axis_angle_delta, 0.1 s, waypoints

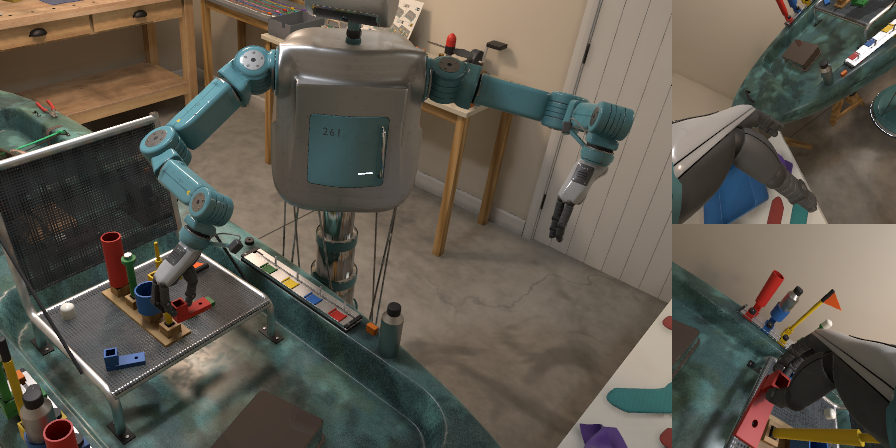R 548 -365 175, 2 2 -100, 63 -77 0, 23, tips 15 23 124, 24 61 126, 7 61 125. L 431 460 355, -23 20 -95, -73 61 31, 96, tips 15 12 123, 21 -106 124, 4 -106 125. Base. Camera 1553 -127 1066, -83 7 -55, 4 100 6

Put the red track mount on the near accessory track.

right position: -1.9 12.0 -0.2; rotation: -0.23 0.34 0.91 0.3; gripper: 0.8; thumb: 0.0 1.0 -0.2; index: -0.1 -0.6 -0.3; middle: 0.0 -0.5 -0.2
left position: 0.0 0.0 -0.1; rotation: 0.03 -0.12 0.99 0.5
base: 0.0 0.0 0.0
